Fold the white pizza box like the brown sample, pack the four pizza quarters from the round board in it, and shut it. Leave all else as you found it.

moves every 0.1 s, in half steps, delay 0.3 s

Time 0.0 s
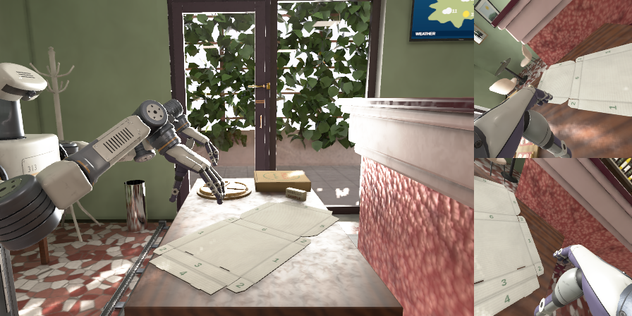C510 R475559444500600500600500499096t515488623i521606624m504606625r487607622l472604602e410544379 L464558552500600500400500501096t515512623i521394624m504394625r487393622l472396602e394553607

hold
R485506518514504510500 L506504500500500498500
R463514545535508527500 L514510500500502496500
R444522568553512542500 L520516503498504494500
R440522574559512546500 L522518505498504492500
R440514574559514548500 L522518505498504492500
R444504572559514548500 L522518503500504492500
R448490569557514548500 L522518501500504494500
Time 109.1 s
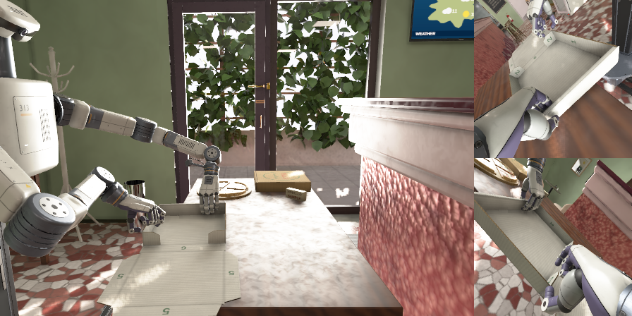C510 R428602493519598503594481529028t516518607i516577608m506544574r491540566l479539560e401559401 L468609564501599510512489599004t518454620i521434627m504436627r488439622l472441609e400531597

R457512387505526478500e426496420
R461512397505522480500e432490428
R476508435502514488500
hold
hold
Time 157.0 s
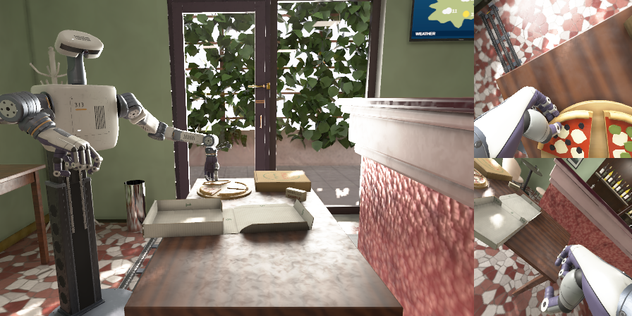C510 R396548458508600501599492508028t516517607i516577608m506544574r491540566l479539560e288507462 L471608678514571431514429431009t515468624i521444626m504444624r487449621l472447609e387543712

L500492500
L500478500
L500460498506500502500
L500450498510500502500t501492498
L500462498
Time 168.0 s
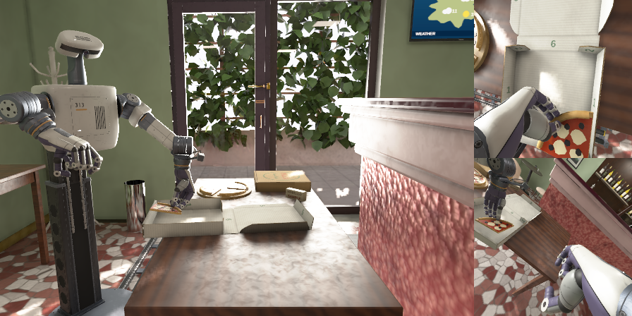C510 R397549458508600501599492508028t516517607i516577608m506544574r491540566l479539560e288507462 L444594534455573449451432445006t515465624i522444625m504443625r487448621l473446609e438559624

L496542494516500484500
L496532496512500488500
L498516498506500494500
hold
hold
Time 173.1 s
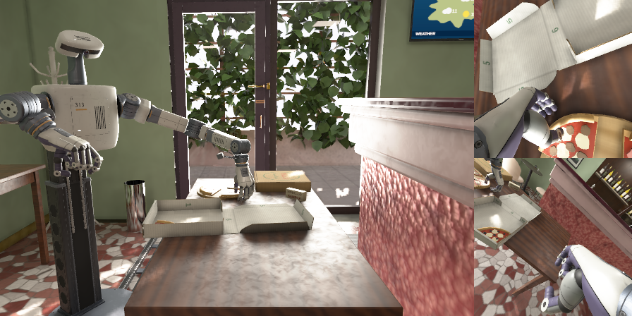C510 R397548458508600501599492508028t516517607i516577608m506544574r491540566l479539560e288507462 L501607609480587545464450579036t515479624i521428626m504428625r487428622l473426609e447537663

L500500502520500509500
hold
Lm500498501
hold
hold
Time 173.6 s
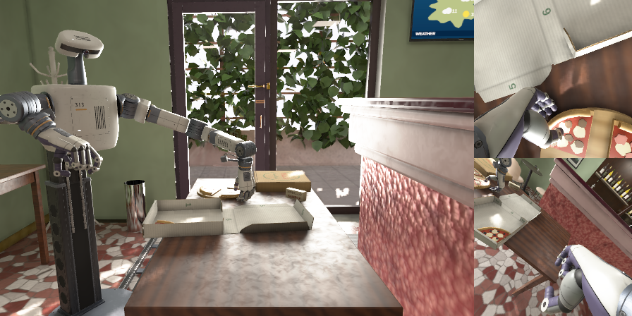C510 R397549458508600501599492508028t516517607i516577608m506544574r491540566l479539560e288507462 L500607610472571564471430565035t515479624i521428626m504429625r487428622l473426609e451536649

L498506504500502502500t500494500i500506500m500504501r500506500l500504500
L496510506t500495500m500504500
L494512508500502500500t500495500i500506500m500505500r500506499l500504500
L494510508500502500500t500496500i500506500m500505500r500506499l500505500
L494512508500504500500t500496500i500506500r500506500l500505500
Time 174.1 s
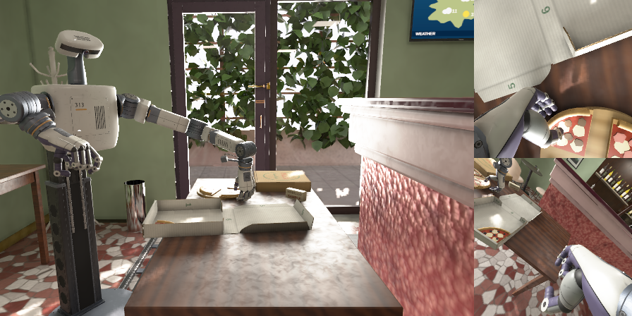C510 R397548458508600501599492508028t516517607i516577608m506544574r491540566l479539560e288507462 L500607610472571565471429564033t515478624i521429626m504430625r487429622l473427609e451536649

L494512508t500496500i500506500m500504501l500505500
Lt500496500i500506500m500503501r500505500l500506500
Lt500495500i500506500m500503501r500506500l500505500
Lt500499500i500503500m500499501r500507500l500507500
Lt501492497i500504498m500500499l500507500
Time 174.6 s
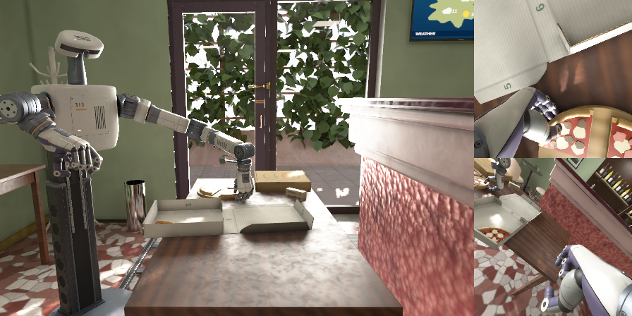C510 R397548458508600501599492508028t516517607i516577608m506544574r491540566l479539560e288507462 L499608612474571566473429565015t515470624i521439626m504441624r487439622l473434610e451537651

Lt501485495i500506497m500501499
Lt502480493i500508496m500502498
Lt502482494
Li499509497m500503499r500501500l500501500
Lt502483495
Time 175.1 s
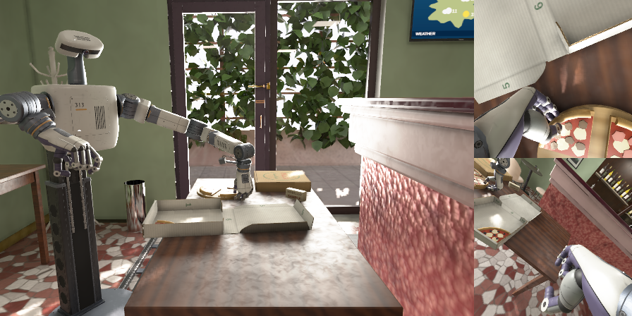C510 R397548458508600501599492508028t516517607i516577608m506544574r491540566l479539560e288507462 L498609612473570566473429565011t515469624i521443626m504443624r487447622l473444610e451537651

hold
hold
L500494500
L500480500
L500462502494500498500t501487496i499508497
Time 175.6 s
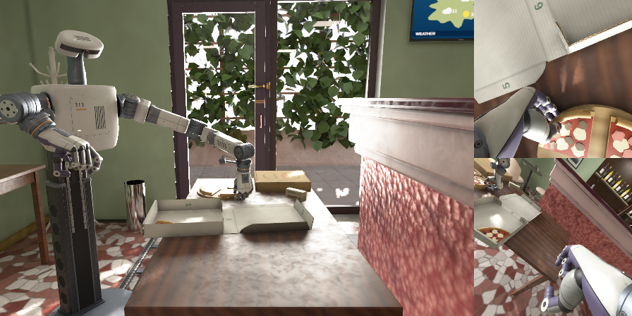C510 R396548458508600501599492508028t516517607i516577608m506544574r491540566l479539560e288507462 L498609612473570566473429565010t515468624i521443625m504443624r487448622l473446610e451537651

L500450502490500496500t500493498m501506498r500501500l500501500
L498462502t500495499i500504499m501504499
Lt501494498m500504499
Lt501492497i500505498
Lt501491497i500507498m500504499
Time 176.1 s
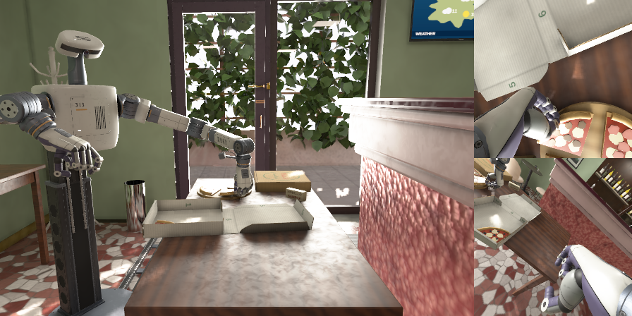C510 R397549458508600501599492508028t516517607i516577608m506544574r491540566l479539560e288507462 L499602612474573564472431567000t516459622i520448624m504443625r487448622l473446610e451534655

Lt501491497
Lt499503503i500502501m500502501
Lt499503503
Lt500500502
L500502502496502498500t500509500i500490499m500489500r501490500l498489500
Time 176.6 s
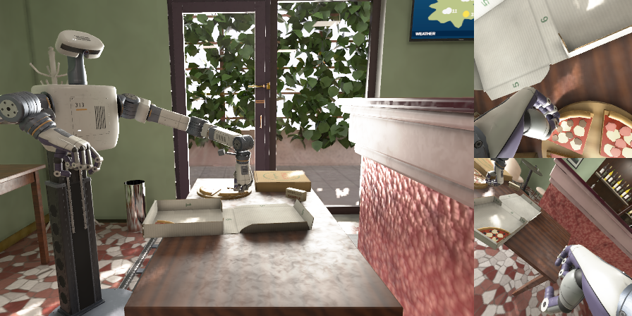C510 R397549458508600501599492508028t516517607i516577608m506544574r491540566l479539560e288507462 L498600612475574563472432568000t516457622i521448625m504448624r487449622l473447610e451534657

L498502506482504495500t500511499i500488500m500486500l500490500
L494502512470506491500t500510500i500486501r501493499
L492504516464508489500i500494500r500493500l500494500
L492504516462508487500
L494506514460508487500
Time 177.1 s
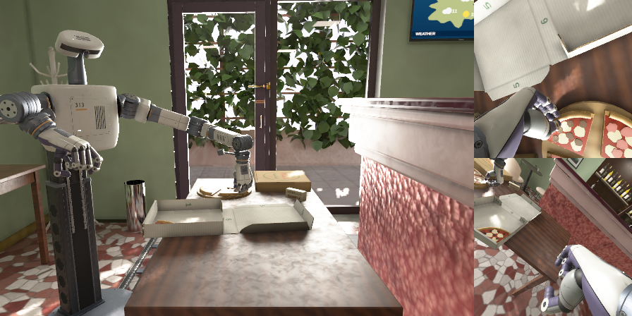C510 R397549458508600501599492508028t516517607i516577608m506544574r491540566l479539560e288507462 L498601612477577560472436571010t515466624i521442625m504441625r488442622l472439610e450534660

L496506512462508489500
L496510512466508489500
L496514510472508491500
L498518504484504496500
L502520494
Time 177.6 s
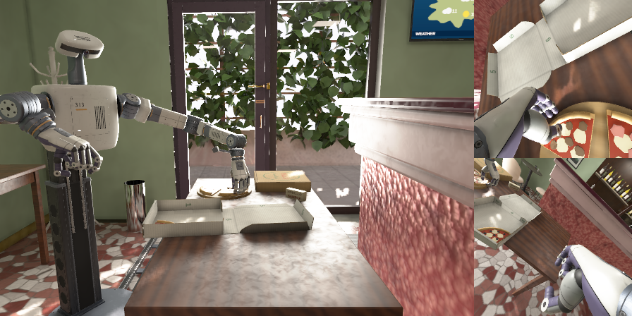C510 R397548458508600501599492508028t516517607i516577608m506544574r491540566l479539560e288507462 L497602615489593534472464589020t515471625i521436625m504435625r488435622l472433610e443532678

L507516478504500502500
L509510468510500502500
L511504460512500502500
L509504466516500504500
L505506480524500507500
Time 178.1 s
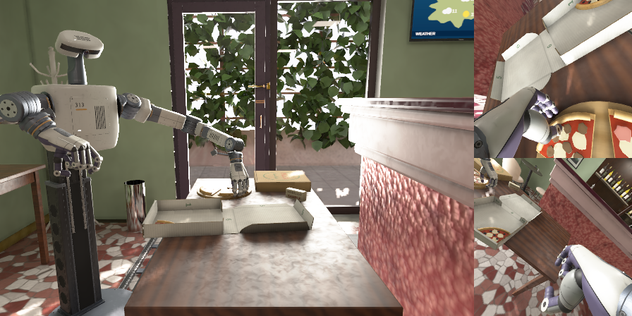C510 R397548458508600501599492508028t516517607i516577608m506544574r491540566l479539560e288507462 L497607614493597523474476594021t515471625i521436625m504435625r488435622l472433610e440533681

L502508494532500509500
L500508500536500509500t500499499
L500506500536500509500
L500506500536500509500
L500506502532500509500
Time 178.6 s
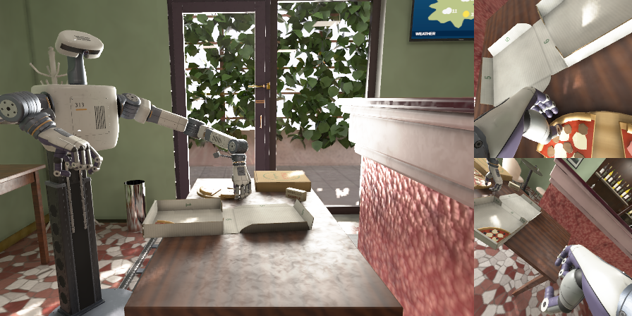C510 R397548458508600501599492508028t516517607i516577608m506544574r491540566l479539560e288507462 L499608608489591539476459588021t515472625i521436625m504435625r488435622l472433610e446536669

L500504502520500505500
hold
Lm500498501
hold
L500504502i500501500m500500501r500503500l500504500
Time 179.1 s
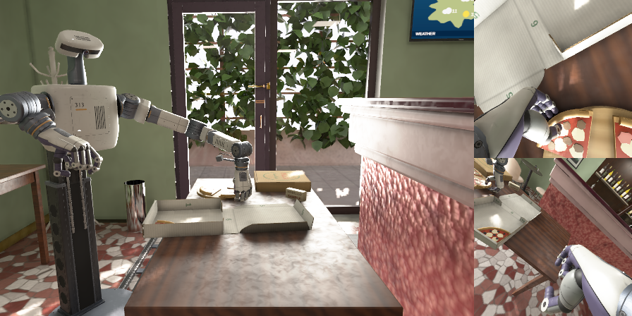C510 R397549458508600501599492508028t516517607i516577608m506544574r491540566l479539560e288507462 L498608609482577561479436574019t515470624i521436625m504437624r488435622l472433610e450537655

Lt500497501i500504501m500504501r500505500l500506500
L500508502i500504500r500505500l500507500
Lt500496500i500506500m500505500r500505500l500507499
Lt500500499i500507500m500500499r500505500l500507499
Li500504500m500499500r500505500l500506500
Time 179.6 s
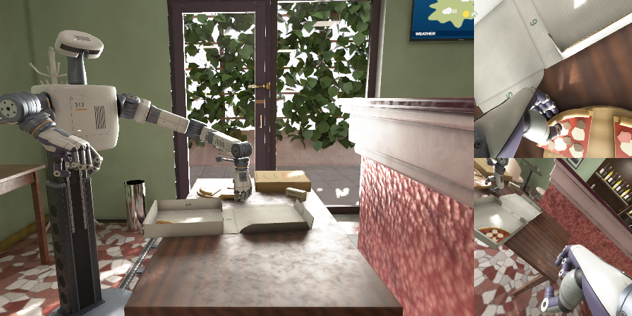C510 R397548458508600501599492508028t516517607i516577608m506544574r491540566l479539560e288507462 L498608609483577562479436574018t515470624i521437626m504438625r488437622l472436610e450537655

Lt501492498i500502498m500501499r500504500l501501500
Lt502484496i499503497m500502500
Lt502479494i499507497m500504499
Li499509497
Lt501485495i500511496m500505498
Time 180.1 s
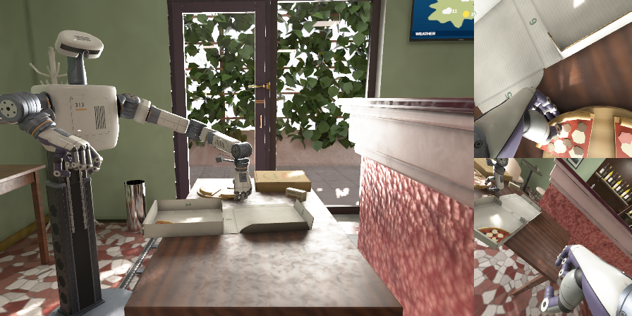C510 R397548458508600501599492508028t516517607i516577608m506544574r491540566l479539560e288507462 L498609609483577562479436574013t515470624i521442626m504442625r488445622l472446609e450538655

Li500512496r500501500
L500498502
L500488502
L502474502
L502456500500502500500
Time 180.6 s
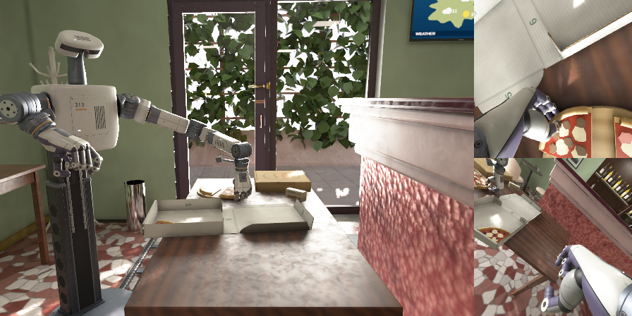C510 R397548458508600501599492508028t516517607i516577608m506544574r491540566l479539560e288507462 L498609609483577562479436574009t515465624i522440625m504442625r488446622l473444609e450538655

L500452500
L498468498
L500488500
Le504492498
hold
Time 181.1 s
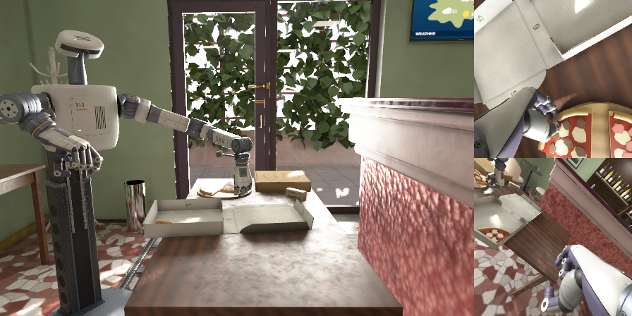C510 R397548458508600501599492508028t516517607i516577608m506544574r491540566l479539560e288507462 L499602610483577562480436574009t515465624i522441625m504442625r488447622l473444609e450535657

hold
L488492488500496500500
L477482475500494500500
L463472461500490500500
L453466453500488500500
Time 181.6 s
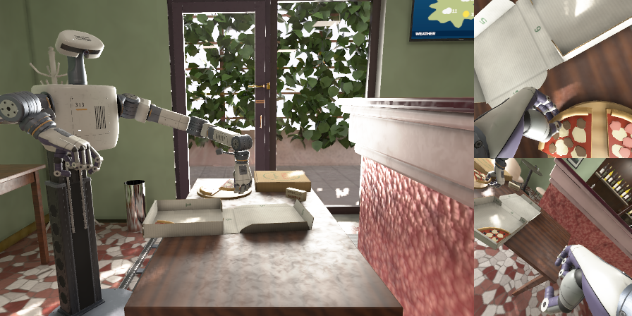C510 R397548458508600501599492508028t516517607i516577608m506544574r491540566l479539560e288507462 L499600610483577562480436574009t515465624i522441625m504442625r488447622l473444609e451533657

L440466438500484500500
L430468430500482500500
L424478424500480502500
L422484420500478502500
L418494416502478502500e503512456
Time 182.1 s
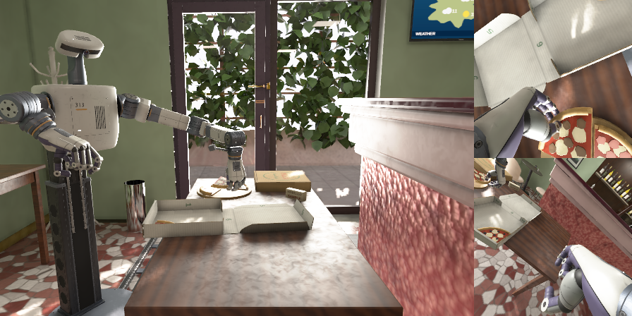C510 R397548458508600501599492508028t516517607i516577608m506544574r491540566l479539560e288507462 L489594600478577560473436572009t515465624i522441625m504442625r488447622l473444609e451533657

L416498414500478500500e503512450
L418502416500478500500
L418504418500478500500t500486496m501505498
L418508418500478502500
L416512418500478502500
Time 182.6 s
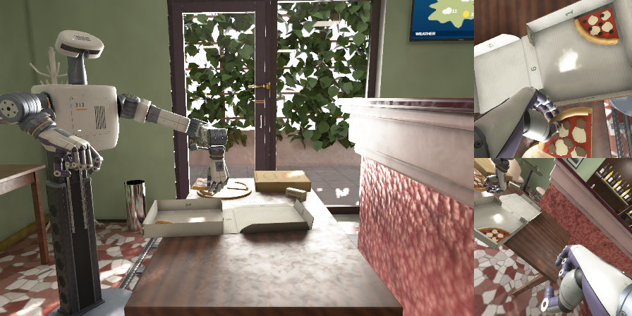C510 R397548458508600501599492508028t516517607i516577608m506544574r491540566l479539560e288507462 L469591580467577555461436566009t515465624i522441625m504442625r488447622l473444609e452536648

L418514418500478500500
L422516422500478500500
L449510451500486500500
L479506481
hold
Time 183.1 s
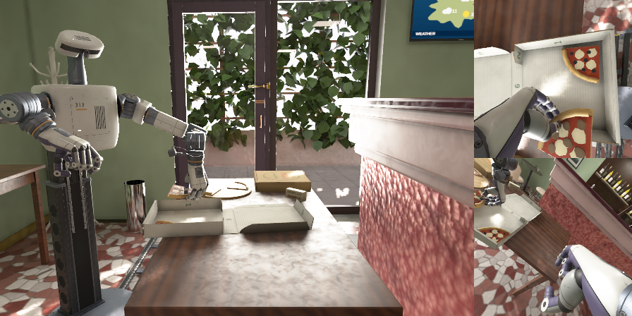C510 R397548458508600501599492508028t516517607i516577608m506544574r491540566l479539560e288507462 L448593559457577548450436557009t515465624i522441625m505442625r488447622l473444609e450542632

L502500502
hold
hold
L496524502494496494500
L494548506488492488500
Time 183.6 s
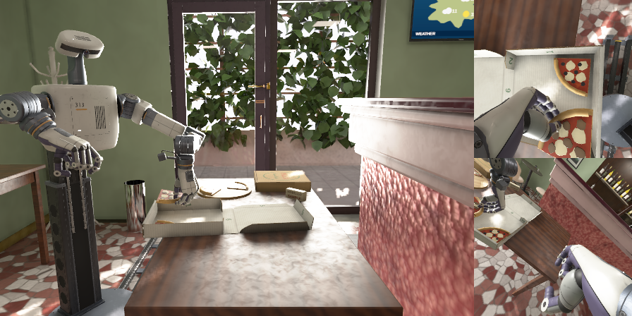C510 R397548458508600501599492508028t516517607i516577608m506544574r491540566l479539560e288507462 L442594552454577545446436554009t515465624i522441625m505442625r488447622l473444609e448545627

L492562512483492481500e493522542
L492554510481496481500
L494542508484500484500
L496530502488500488500
L498516500
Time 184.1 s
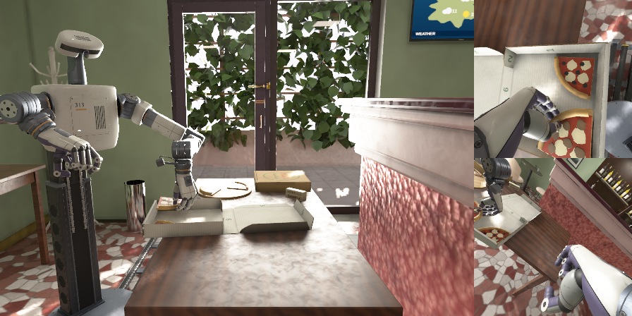C510 R397549458508600501599492508028t516517607i516577608m506544574r491540566l479539560e288507462 L441600552457581540441441555009t515465624i522441625m505442625r488447622l473444609e447548632

L498508500
hold
hold
hold
L500498500t501493498i499505498m500503499
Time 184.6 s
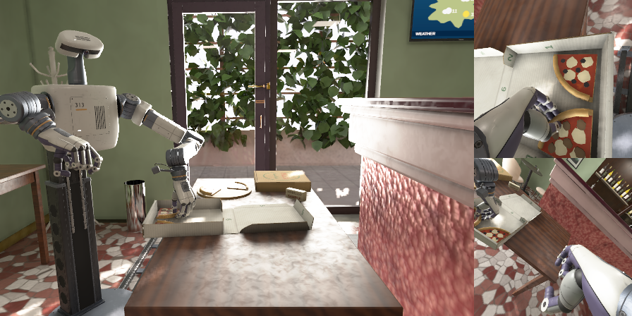C510 R397548458508600501599492508028t516517607i516577608m506544574r491540566l479539560e288507462 L440609553466589531435454560009t515465624i522442625m505442625r488447622l473444609e445550637

L500496500t500501500i500501500m500501500
L500494500t500502500i500498500m500498500r500498500l500498500
L500490500t500504500i500496500m500496500r500495500l500495500
L500476500t500509500i500489500m500492500r500483500l500487500
L502458506500504498500t500511500i500488500m500488500r500486500l498486501
L507444534496526498500t500508500l500488500
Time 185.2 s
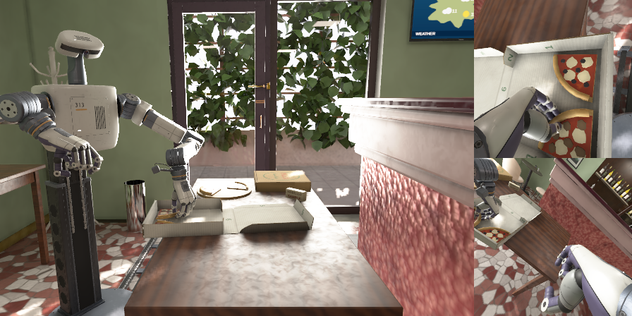C510 R397548458508600501599492508028t516517607i516577608m506544574r491540566l479539560e288507462 L440608553466589531435454560012t515468625i522441626m505441625r488446622l473444609e446550637

L512436566494550496500t500503500r500494500l500493500
L515440588494566496500i499499500
L515448596494570496500
L515462596492570498500
L517472595492570500500
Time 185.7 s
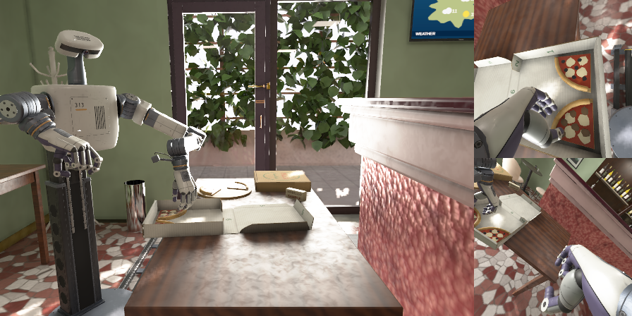C510 R397549458508600501599492508028t516517607i516577608m506544574r491540566l479539560e288507462 L442598559473590534444457571035t515478625i522428625m504428625r488430622l473427609e448545644

L515486594492570500500
L517494597492572500500
L517500599492572502500
L519500599492570502500
L519506601494572504500
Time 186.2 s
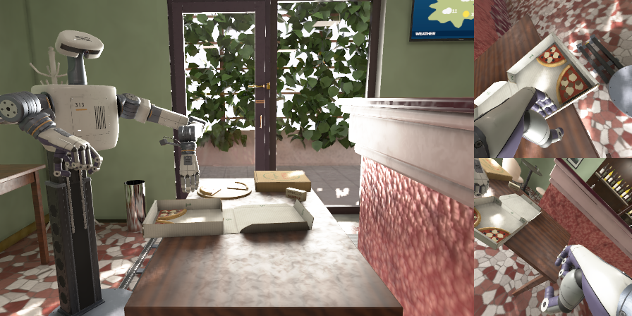C510 R397549458508600501599492508028t516517607i516577608m506544574r491540566l479539560e288507462 L446589583497593537494463593035t515478625i521428625m504428625r488427622l473426609e446533670

L519512599494572504500
L519522599494572506500
L519528597494570506500
L521534599494570506500
L519536593496566506500
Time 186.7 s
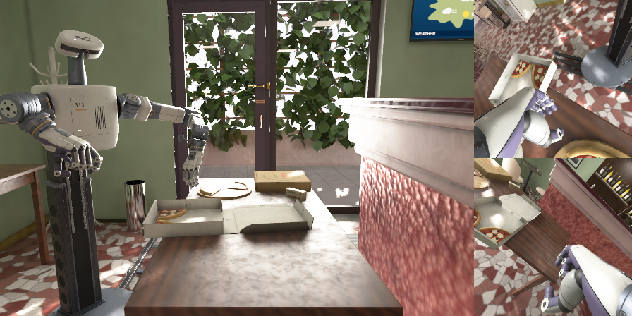C510 R397548458508600501599492508028t516517607i516577608m506544574r491540566l479539560e288507462 L451590608516595526550470581035t515478625i521428625m504428625r488427622l473426609e437522690

L512524560498544504500
L505512524
L502502502500504500500
hold
hold
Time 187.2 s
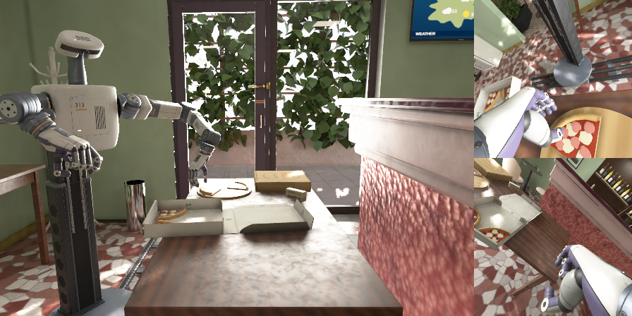C510 R397548458508600501599492508028t516517607i516577608m506544574r491540566l479539560e288507462 L456597629521597511586476545035t515478625i521428625m505428625r488427622l473426609e432517697

L500522508500506500500t500494500i500505500m499505500r500506500l500504500
L502542514498512502500
L500546512t500494500i500505500m500505500r500506500l500505500
L498532504t500498500i500501500m500501500l500504500
L490518498502500498500t501493498i500504499m500502499
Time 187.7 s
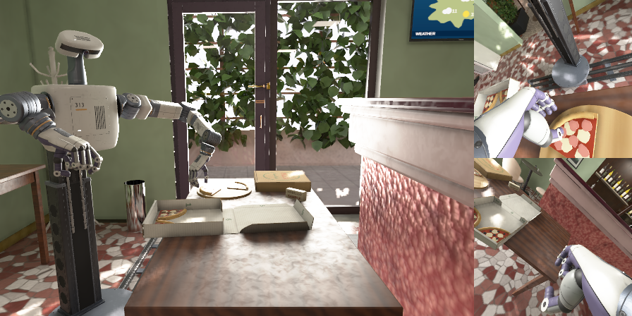C510 R397548458508600501599492508028t516517607i516577608m506544574r491540566l479539560e288507462 L456599630521597510587476543033t515477625i521429625m504429625r488428622l473426609e432517697

L480510491502500496500t500497499i500501500m500501500
L474506487502500494500t501493498i500504499m500502499
L468504487504500492500r500504500l500505500
L468502487504500490500t500496500i500502500m500501500
L470502487504500490500t500498500r500504500
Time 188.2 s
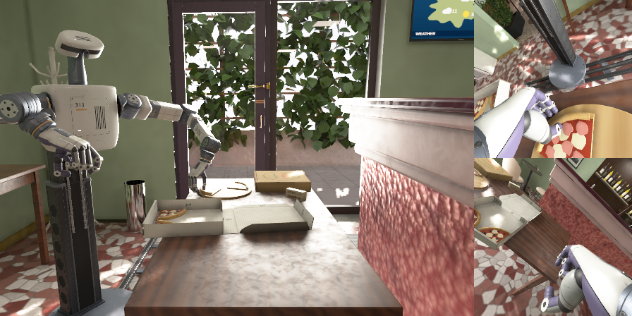C510 R397548458508600501599492508028t516517607i516577608m506544574r491540566l479539560e288507462 L454606631522597510589476539019t515469624i521435625m504434625r488434622l473432609e432520696

L480506493509500482500i500501500m500501500
L492508498511500472500t499506501i500498500m500500501r500497500l500496500
L498508500513500468500t499507502
L502506500515500466500i500498501e508506490
L502506500515500466500
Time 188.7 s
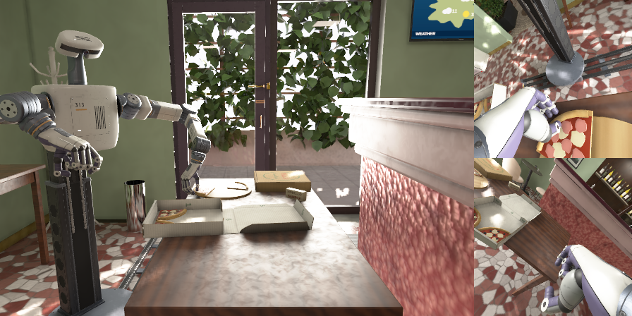C510 R397548458508600501599492508028t516517607i516577608m506544574r491540566l479539560e288507462 L448607628531594514586466538013t516465623i521437625m504436625r488439622l473437609e432520696

L502506498513500468500
L500506500509500480500
L500502500504500490500
Lt500499499
Lm500498500
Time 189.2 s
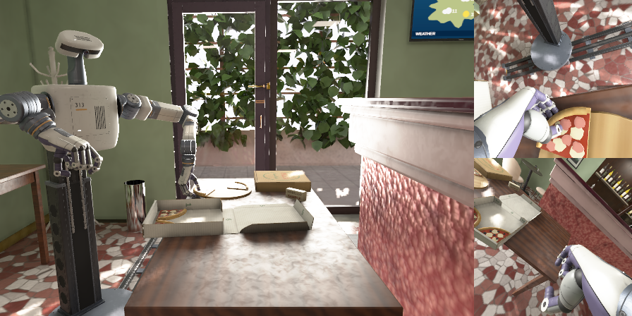C510 R397548458508600501599492508028t516517607i516577608m506544574r491540566l479539560e288507462 L449608628555580525573439532021t515472625i521435626m504436626r488435622l473433609e433522694

hold
L502504500500498500500t500495500i500506500m500504500r500506500l500505500
L502506496500492500500
L502506494500490500500i500506499r500506499l500505500
L502504496500492500500t500499499i500502499m500499500r500505499l500506500
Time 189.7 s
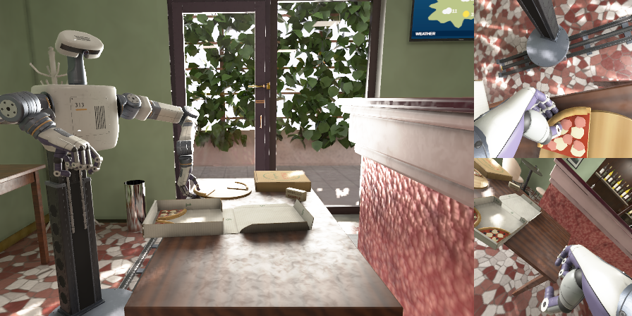C510 R397548458508600501599492508028t516517607i516577608m506544574r491540566l479539560e288507462 L449608628559577526570436531019t515471624i521435626m504437625r488435622l473433609e434523694

Lt501491498i500504499m500499500
Lt502484495i500507498m500500499
Lt502481494i500509497m500502499
Lt502484494
Lt501484494i499511496m500503499r500501500l500501500
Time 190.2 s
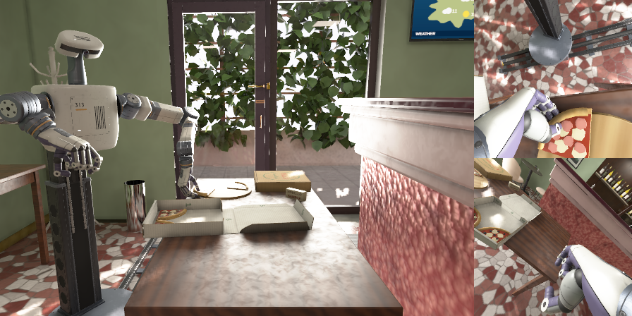C510 R397548458508600501599492508028t516517607i516577608m506544574r491540566l479539560e288507462 L449609627557577529568436535012t515468624i521440626m504441624r488444621l473442609e434524693

Lt501485495i499512496
hold
L500500500
L502490500
L502476500
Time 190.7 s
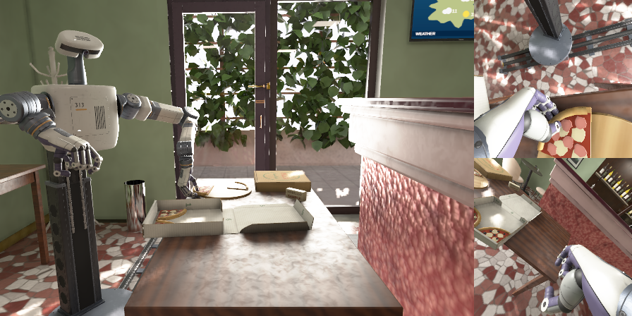C510 R397548458508600501599492508028t516517607i516577608m506544574r491540566l479539560e288507462 L449609627557577529568436535009t515465624i521440626m504441624r488445621l473443609e434524693

L502458500
L500452500
L498464500
hold
hold
